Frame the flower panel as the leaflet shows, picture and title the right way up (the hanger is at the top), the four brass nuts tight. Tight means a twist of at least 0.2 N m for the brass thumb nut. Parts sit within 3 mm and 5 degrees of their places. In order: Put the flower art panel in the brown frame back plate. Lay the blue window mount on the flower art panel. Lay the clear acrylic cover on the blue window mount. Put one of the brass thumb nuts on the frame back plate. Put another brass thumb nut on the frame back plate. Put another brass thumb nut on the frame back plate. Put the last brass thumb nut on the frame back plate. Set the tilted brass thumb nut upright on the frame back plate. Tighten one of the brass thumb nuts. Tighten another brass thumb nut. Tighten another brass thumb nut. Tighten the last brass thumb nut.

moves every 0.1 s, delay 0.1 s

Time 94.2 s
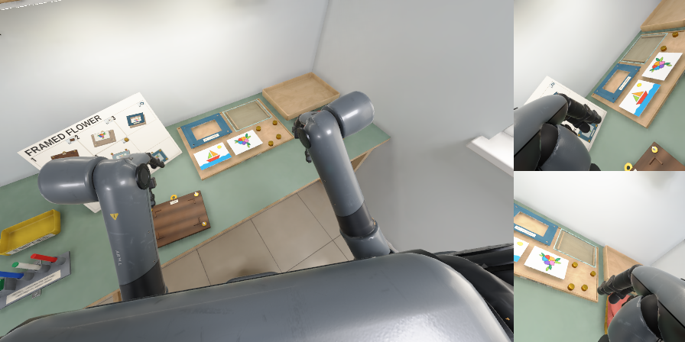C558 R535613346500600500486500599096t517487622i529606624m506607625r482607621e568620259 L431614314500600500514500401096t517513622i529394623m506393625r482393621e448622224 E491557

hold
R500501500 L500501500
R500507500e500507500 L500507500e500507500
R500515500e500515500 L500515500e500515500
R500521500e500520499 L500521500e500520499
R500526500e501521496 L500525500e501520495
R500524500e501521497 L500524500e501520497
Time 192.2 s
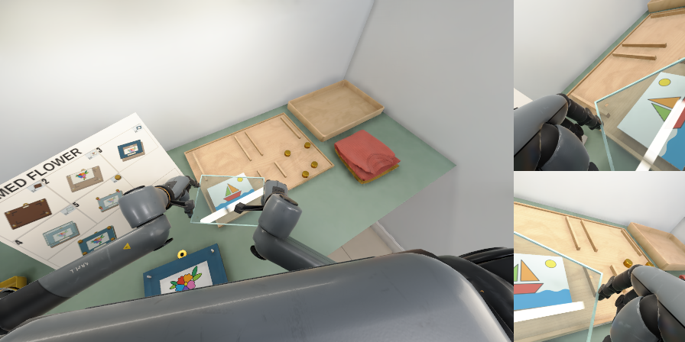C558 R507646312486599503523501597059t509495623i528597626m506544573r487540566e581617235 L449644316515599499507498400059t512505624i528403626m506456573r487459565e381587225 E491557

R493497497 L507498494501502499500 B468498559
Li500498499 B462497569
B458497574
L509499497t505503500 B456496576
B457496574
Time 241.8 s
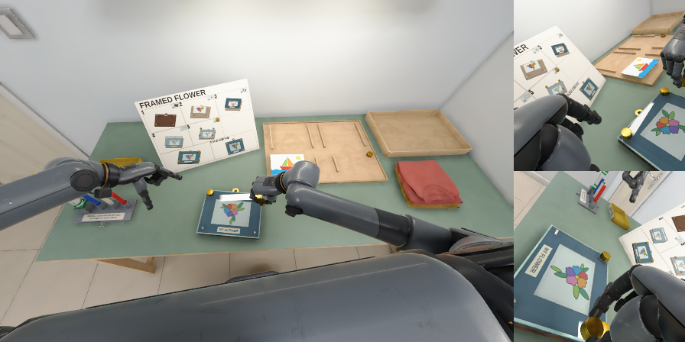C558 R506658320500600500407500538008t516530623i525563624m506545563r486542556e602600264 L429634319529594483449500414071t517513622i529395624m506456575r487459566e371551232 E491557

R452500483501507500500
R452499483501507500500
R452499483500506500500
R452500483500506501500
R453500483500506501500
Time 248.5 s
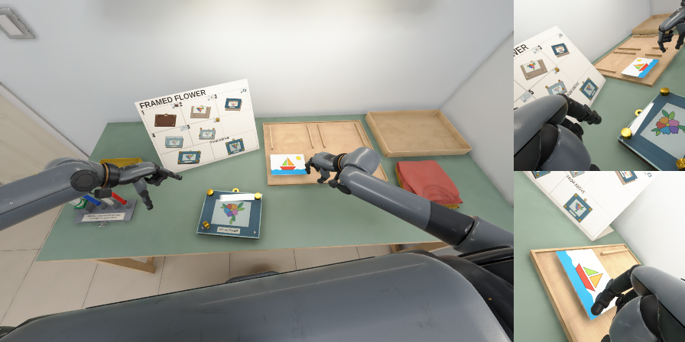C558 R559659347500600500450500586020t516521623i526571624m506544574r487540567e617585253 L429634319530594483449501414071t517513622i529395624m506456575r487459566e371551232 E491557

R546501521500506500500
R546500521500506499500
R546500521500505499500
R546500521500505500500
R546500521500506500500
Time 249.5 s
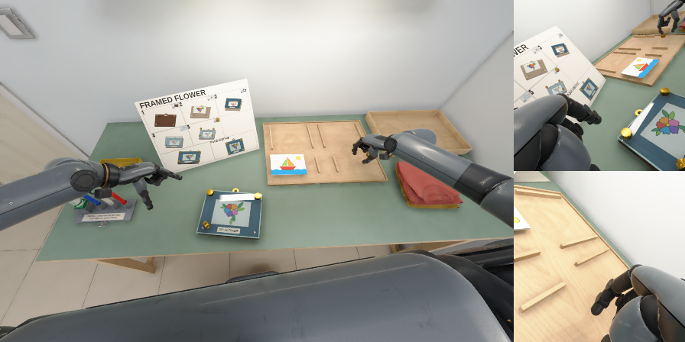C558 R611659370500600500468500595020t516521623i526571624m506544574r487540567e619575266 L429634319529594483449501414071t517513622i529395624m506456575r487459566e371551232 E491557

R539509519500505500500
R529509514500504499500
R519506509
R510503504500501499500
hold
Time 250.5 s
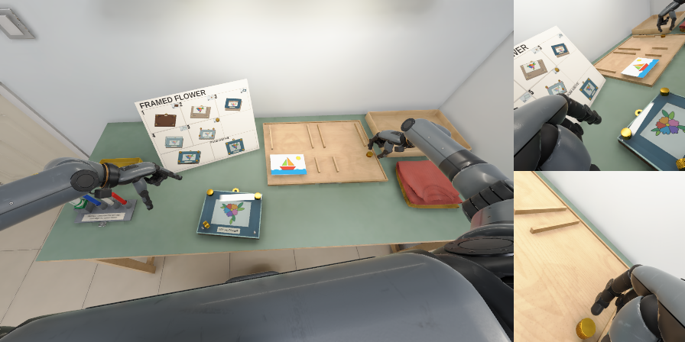C557 R630664379500600500476500597020t516521623i526571624m506544574r487540567e609582280 L429634319529594483449501414071t517513622i529395624m506456575r487459566e371551232 E491557

R500514507
R500511502
R500507500
R501503500
R501501500
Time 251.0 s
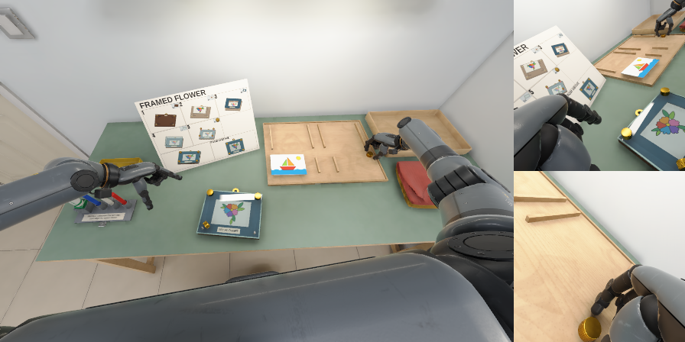C558 R630671382500600500476500597020t516521623i526571624m506544574r487540567e600585289 L429634319529594483449501414071t517513622i529395624m506456575r487459566e371551232 E491557

hold
hold
R500500500t501502500i500499500
Rt500508500i499493500
Rt500511500i499490500
R499497500t500510500i499490500
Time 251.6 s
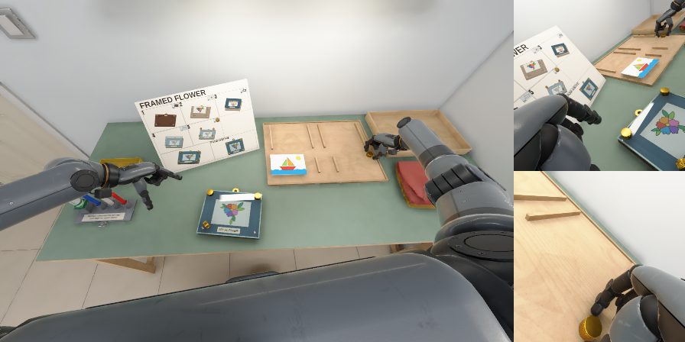C558 R630671382500600500476500597017t517523623i526570625m506544574r487540567e599585290 L429634319529594483449501414071t517513622i529395624m506456575r487459566e371551232 E491557

R495487496t501502500i500498500
R490477492500498499500t502505498i500495497m500500498r500500498
R480473484500496499500t502510497i499490496m500500497r500500497
R469475478500495500500e532479462
R461483474500494501500t501511497i499490497m500500497r500500497e526478467
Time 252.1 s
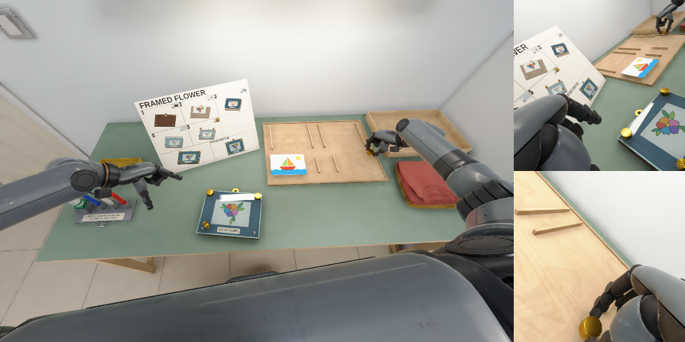C558 R626663379501600500473500596008t517529623i525564624m506544573r487540565e610581277 L429634318529594483449500414071t517513622i529395624m506456575r487459566e371551231 E491557

R457490472500494501500t502512497i499490497m500500497r500500497
R455496471500493501500m500500497r500500497
R454499470500493501500m500500497r500500497
R455500470500493501500
R455500470500493501500t503511497i499489497m500500497r500501497
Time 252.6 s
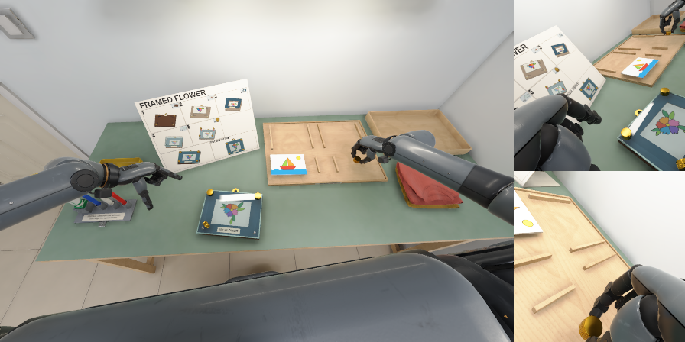C558 R603658364501600501462500592007t515530623i525564624m506544568r487540561e621572262 L429634319530594483449500414071t517513622i529395624m506456575r487459566e371551231 E491557

R455500470500493500500
R455500470500493500500m500500497
R456499471500493501500m500501498r500501499
R456500471499493501500
R456500470499493500500
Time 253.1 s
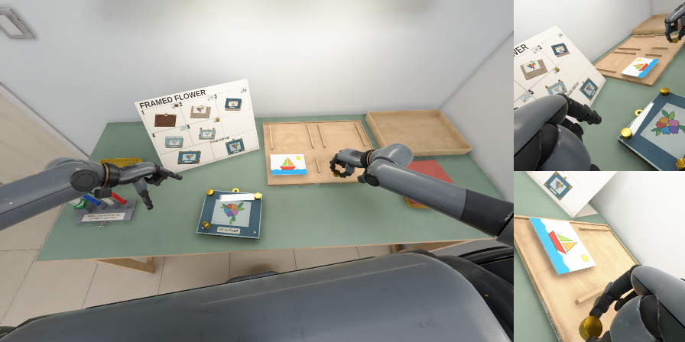C558 R578658348501600501450499587008t515530623i525564624m506545564r487541557e622573252 L429634319530594483449501414071t517513622i529395624m506456575r487459566e371551232 E491557

R455500470500493500500
R455500470500493500500
R456500471500493501500
R456499471500493501500
R456500471500493500500
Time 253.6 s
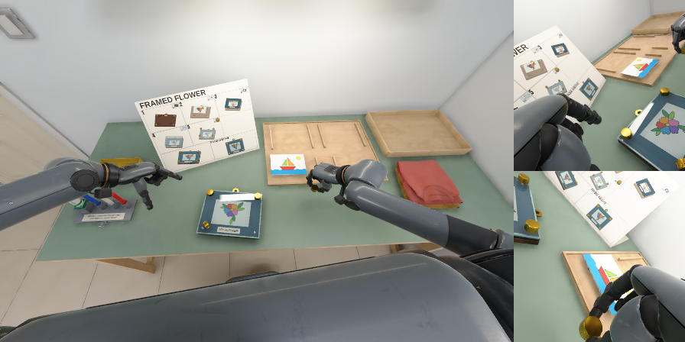C558 R556659334501600500440500580008t515530623i525564624m506545564r487542557e619581246 L429634319529594483449501414071t517513622i529395624m506456575r487459566e371551232 E491557

R456500471500493500500
R456500470499493500500
R455499470499493501500
R455499471500493501500
R456500471500493500500
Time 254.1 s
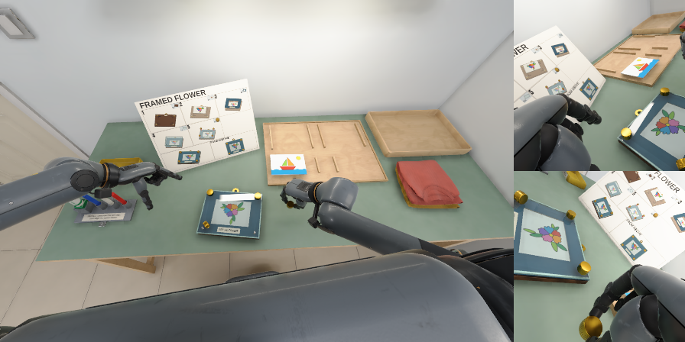C558 R529659316500600500429500570008t515530623i525564624m506545564r487542557e612593242 L429634319529594483449501414071t517513622i529395624m506456575r487459566e371551232 E491557

R456501471500493500500
R457501472500493501500
R460501474500493501500
R469501479499495500500
R479501486499497500500
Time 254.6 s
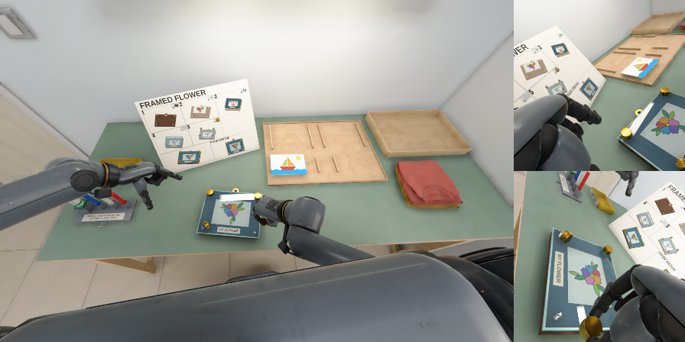C558 R505659301500600501420500560008t515530623i525564624m506545564r487542557e601605241 L429634319529594483449501414071t517513622i529395624m506456575r487459566e371551232 E491557

R489501492
Rt504511497r500501499
hold
hold
hold
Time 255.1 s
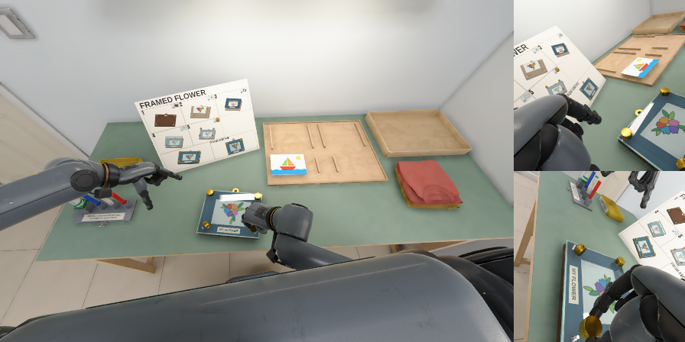C558 R499660297500600500419500558008t516530623i525564624m506545564r486543556e597608240 L429634319529594483449501414071t517513622i529395624m506456575r487459566e371551232 E491557

R500501500499500500500
R500504501498500499500
R501505501497500499500
R501505500496500500500
R501506501496500500500
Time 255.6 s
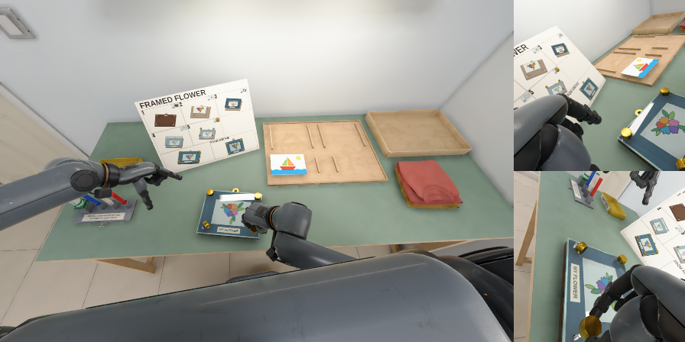C558 R499661297501600498419502558008t517530623i525564624m506545564r486543556e597609242 L429634319529594483449501414071t517513622i529395624m506456575r487459566e371551232 E491557

R501506501
R500505500
R500505499
R500505499
R500505500
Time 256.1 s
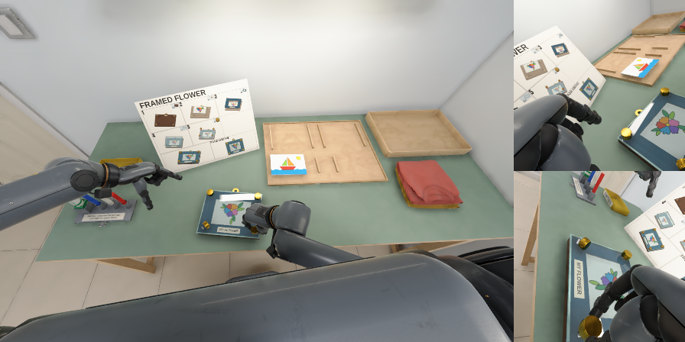C558 R499664297501600493419505558008t517530623i525564624m506545564r486543556e596609243 L429634319529594483449501414071t517513622i529395624m506456575r487459566e371551232 E491557

R500505500
R500504500
R500504500
R500504500
R500503500
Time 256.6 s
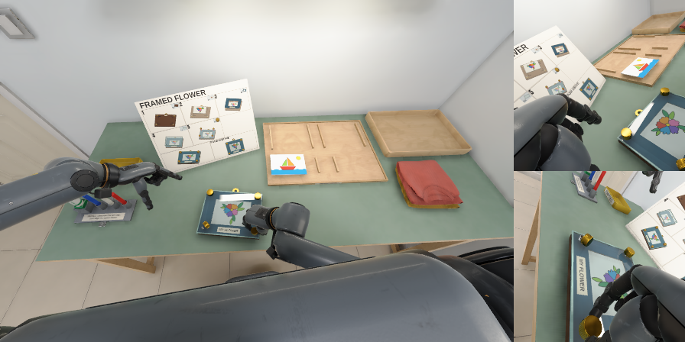C558 R499667297501600493419505558008t517530623i525564624m506545564r486543556e596609242 L429634319529594483449501414071t517513622i529395624m506456575r487459566e371551232 E491557

R500503500
R500503500
R500500500
hold
R500500500
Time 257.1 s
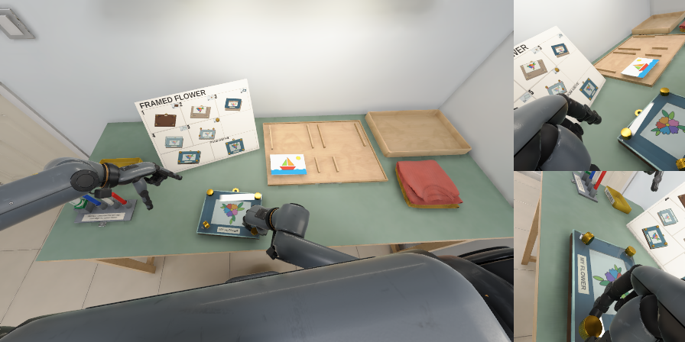C558 R499668297501600494419504558008t516529623i525563624m506545564r486543556e596609242 L429634319529594483449501414071t517513622i529395624m506456575r487459566e371551232 E491557

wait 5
R500501500
R500502500
R500503500
R500500500
hold
R500500500
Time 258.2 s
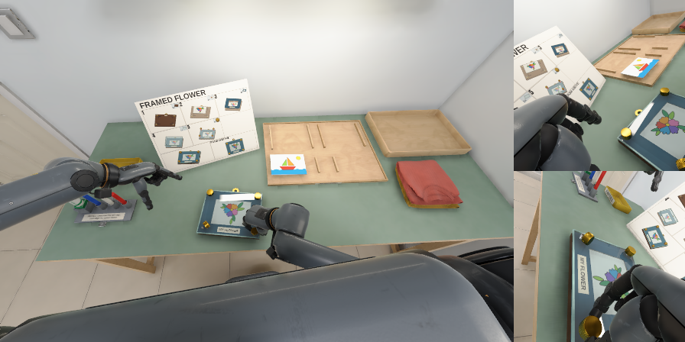C558 R499668297501600494419504558008t516529623i525563624m506545564r486543556e596609242 L429634319529594483449501414071t517513622i529395624m506456575r487459566e371551232 E491557

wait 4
R500499499
R500498499
hold
R500498500
hold
hold
R500500500t501508498i499492497
R500501500t501503499i500497499
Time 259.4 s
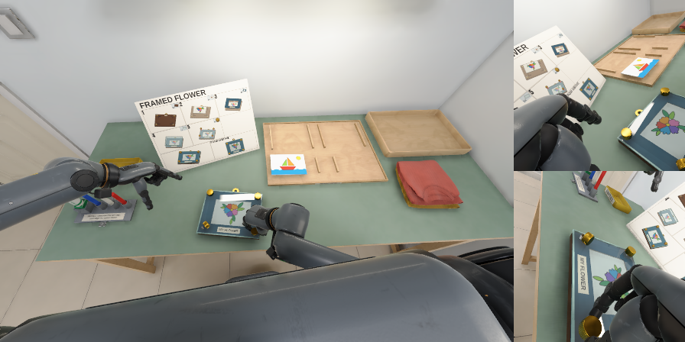C558 R499667297501600493419505558008t517529623i525564625m506545564r486543556e596609242 L429634319530594483449501414071t517513622i529395624m506456575r487459566e371551231 E491557

Rt500499500i500501500
R500499500i500501500
R500499500t500498500i500502500
R500499500t500498500i500502500
R497490500499500501500t501494500i501506500m500500502r500499502
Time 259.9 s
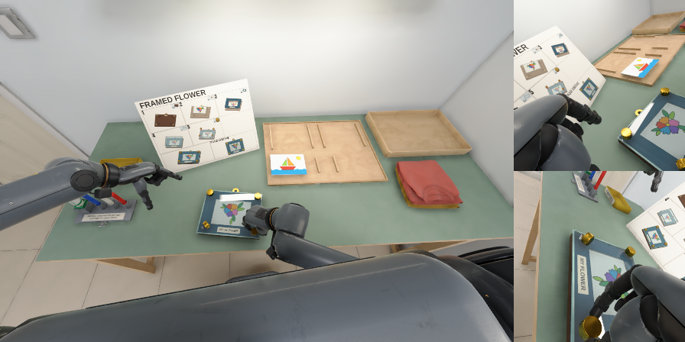C558 R499667297501600494419505558011t516527623i525566625m506545564r486543556e596609242 L429634319529594483449501414071t517513622i529395624m506456575r487459566e371551232 E491557

R492481501497501502500t501494500m500499505r500499505
R483482504495503505500t500495500i500505500m500498507r500497506
R474487507492505508500m500499507r500498506
R468492509490506510500m500500506r500499505
R464496509489507511500r500500504
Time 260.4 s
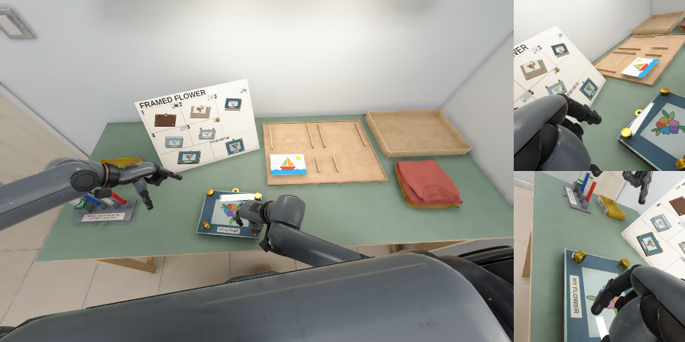C558 R492660298493599486421503561020t517521623i526572625m506543571r487540562e592612246 L429634319529594483449501414071t517513622i529395624m506456575r487459566e371551232 E491557

R462499509489507512500
R462500509489507512500m500500501
R464500509489507512500
R467500508490507511500t500499500
R475501506493505508500
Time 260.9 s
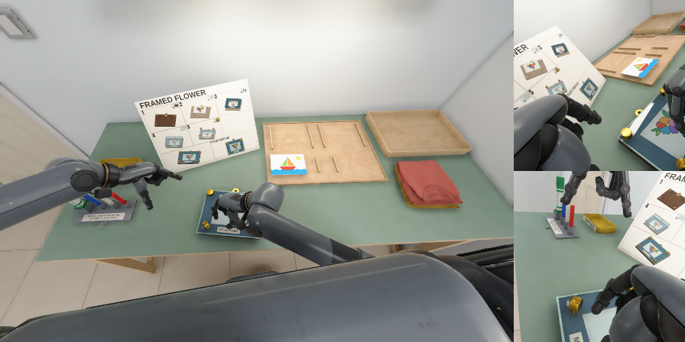C558 R470659303470590468429501571021t516521623i526573625m506544575r487540566e577618251 L429634319529594483449501414071t517513622i529395624m506456575r487459566e371551232 E491557

R484500504496503505500
R493500502498502503500
hold
hold
hold
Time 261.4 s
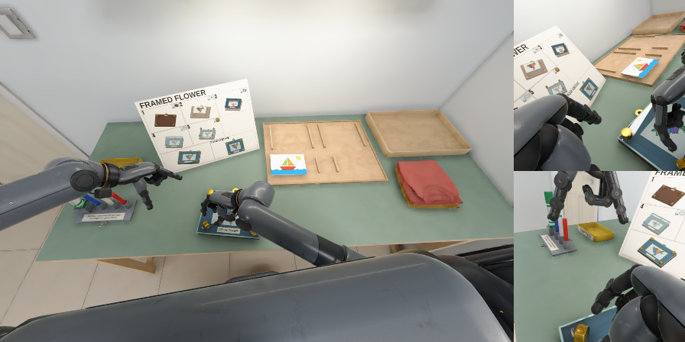C558 R462659305460584463433500574022t516520623i526573625m506544575r487540566e571620252 L429634319529594483449501414071t517513622i529395624m506456575r487459566e371551232 E491557

R498506499498506499500
R496512498496512497500
R495514498496514497500
R495513498497513497500e487503484
R495511497498508498500e494501494
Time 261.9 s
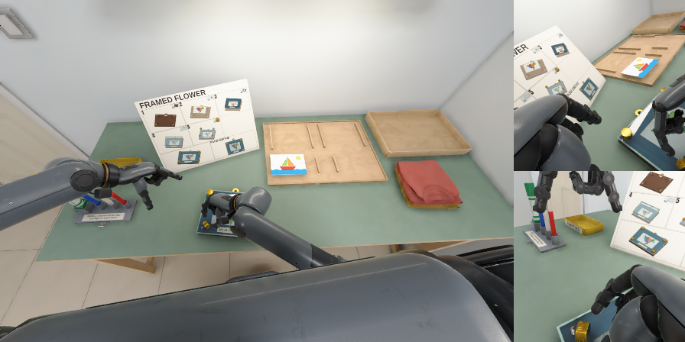C558 R461663304457584465444506583022t516520623i526573625m506544575r487540566e566621245 L429634319529594483449501414071t517513622i529395624m506456575r487459566e371551232 E491557

R495510497499504499500e498500500
R496508497
R497506498
hold
hold
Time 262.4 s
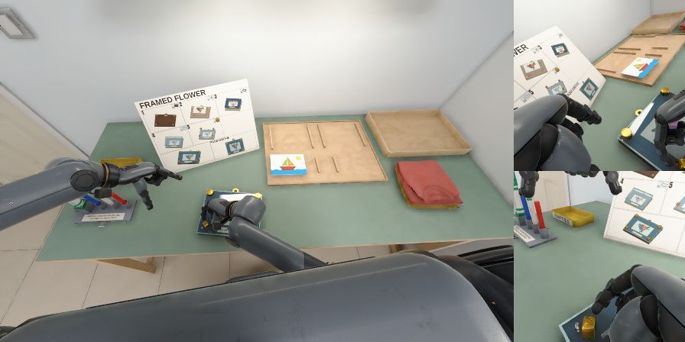C558 R458668303456584467451509587022t516520623i526573625m506544575r487540566e564622243 L429634318529594483449500414071t517513622i529395624m506456575r487459566e371551231 E491557

hold
R501501500t501502500i500498500
Rt500507500i499493500
R500500500t500511500i499489500
R500497500t500510500i499489500
R500492500t501500500i500499500
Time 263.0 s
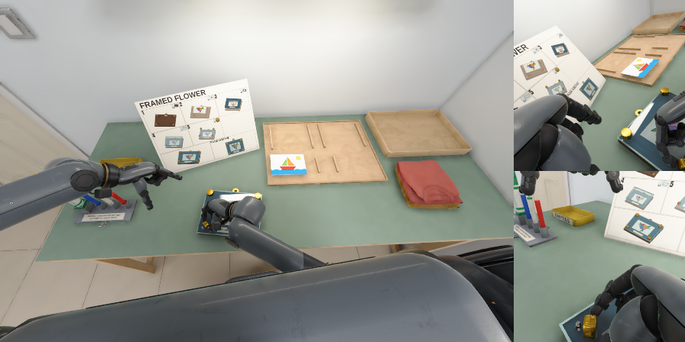C558 R458669303456584467451509587016t517524623i525569625m506544575r487540566e564622243 L429634319529594483449501414071t517513622i529395624m506456575r487459566e371551232 E491557

R500488499t501503499i500496498m500500499r500500499
R500486499t501509497i499491496m500500497r500500497
R501487500t501512497i499488496
R501490500m500500497r500500497
R500493500t500494502i501507503m500500503r500500503
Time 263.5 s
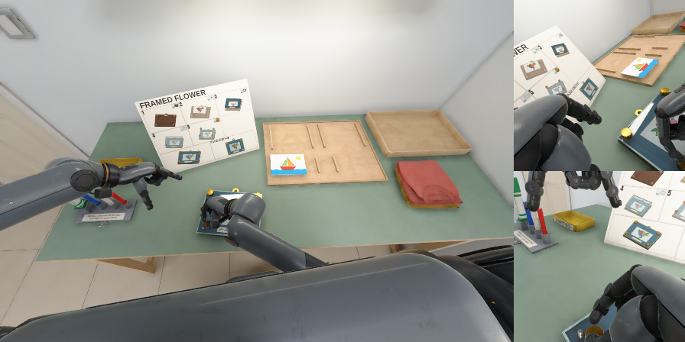C558 R458663302456584467451508587002t517533622i525558622m506544573r487540564e564622243 L429634319529594483449501414071t517513622i529395624m506456575r487459566e371551232 E491557

Rt499495503i500506504
Rt499495502i500506502m500500503
Rt499498501i500501501
Rt500501500i500499500
R500499499503500496500t500499500i500501500
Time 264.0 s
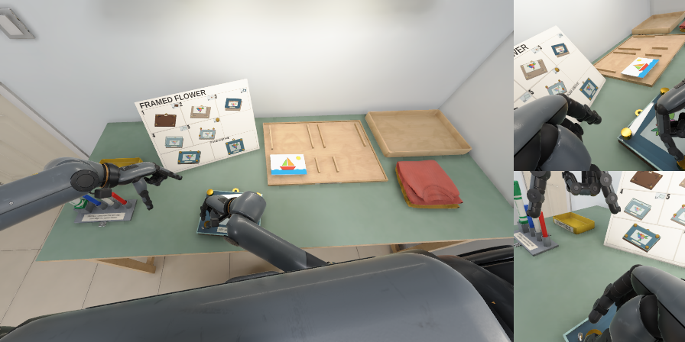C558 R458661302456584467451509587004t517531623i525561625m506544575r487540567e564622243 L429634319529594483449501414071t517513622i529395624m506456575r487459566e371551232 E491557

R500498497508500490500t500495500i500506500e496501501
R500497495510501486500t500490500i501511500e497500508
R500496495511501485500t500490500i501510500e499500514
R500497495511501486500e498499518
R500498495510501486500e494500515
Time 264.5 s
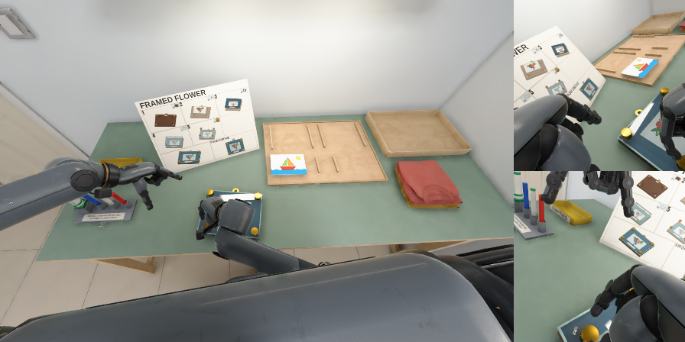C558 R459660301473594480453505588016t517524623i526569625m506544575r487540567e563622247 L429634319529594483449501414071t517513622i529395624m506456575r487459566e371551232 E491557

R500498496510500486500
R500498495509500486500
R500498496508500489500
R499498497505500493500
R500499499503500496500
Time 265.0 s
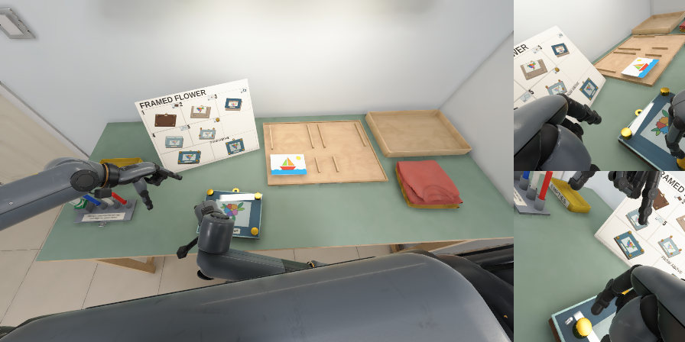C558 R460659300498600499455500589020t517521623i526572625m506544575r487540567e558622251 L430634319530594483449501414071t517513622i529395624m506456575r487459566e371551232 E491557

hold
hold
R497508505
R494516509
R495518508
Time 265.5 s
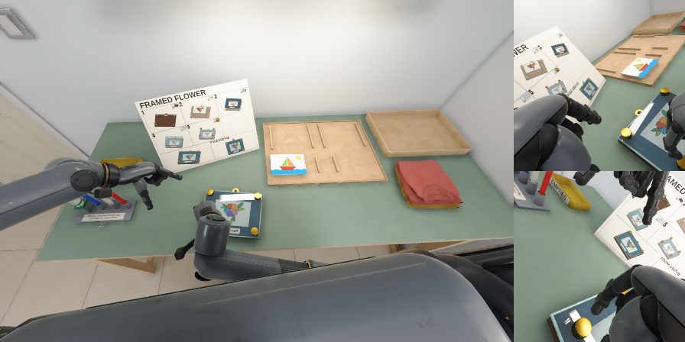C558 R459661301500600500455500589020t517521623i526572625m506544575r487540567e556622252 L429634319529594483449501414071t517513622i529395624m506456575r487459566e371551232 E491557

R497516504
R499512502500501501500
R500507500
R501504500
hold
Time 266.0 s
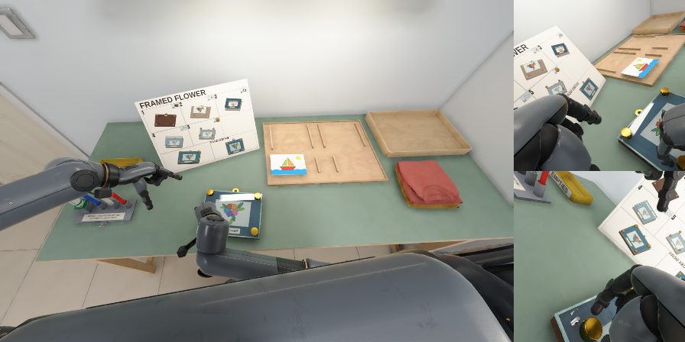C558 R458668302500600500456500590020t517521623i526572625m506544575r487540567e555622253 L429634319529594483449501414071t517513622i529395624m506456575r487459566e371551232 E491557

R500500500
hold
Rt500503500i500498500
Rt500508500i499493500
R500501500t500512500i499489500
R500500500t500505500i499494500
R500497500t501503499i500498499m500500499r500500499
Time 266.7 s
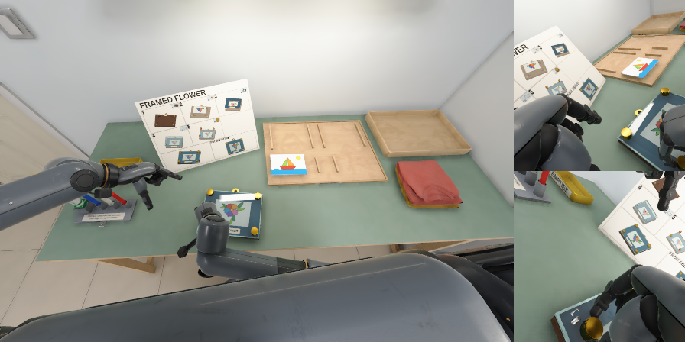C558 R458668302500600500456500590011t517527623i525566625m506544575r487540567e555622253 L429634319529594483449501414071t517513622i529395624m506456575r487459566e371551232 E491557

R499492499t501507498i499494498m500500497r500500497
R498486499t501512497i499490496
R495486498t501510497m500500497r500500497
R492488497t502511497i499488496m500500497r500500497
R491492497i499489497m500500497r500500497
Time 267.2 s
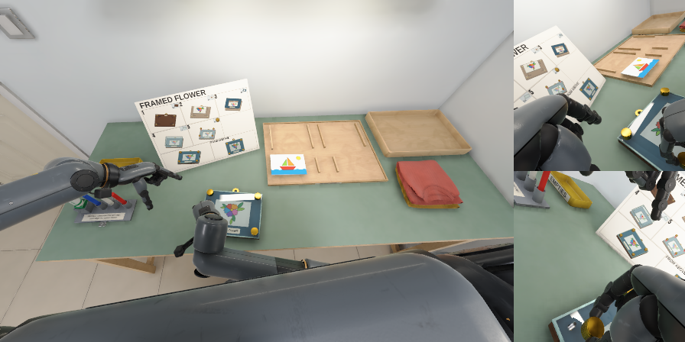C558 R457664302499600500456500590008t515530623i525564624m506544572r487540564e554622252 L429634319529594483449501414071t517513622i529395624m506456575r487459566e371551232 E491557

R493495498m500500497r500500497
Rm500500497r500500497
hold
Rt503511498m500500497r500501498
hold
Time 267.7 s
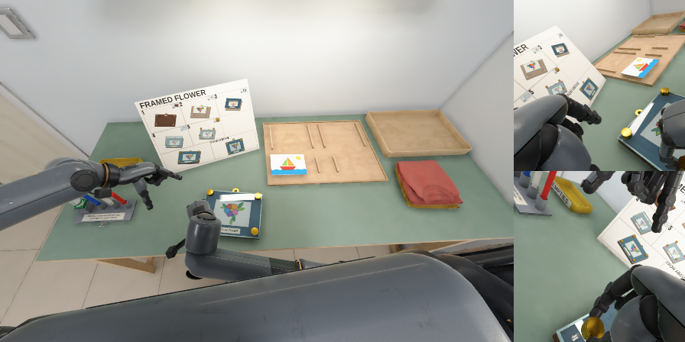C558 R454661301500600500456500590007t515530623i525564624m506544567r487540559e551622253 L429634319530594483449501414071t517513622i529395624m506456575r487459566e371551232 E491557

R500500499
R499502499t504511497m500501498r500501499
R498504498e500499503
R498504497
R499505498r500501499
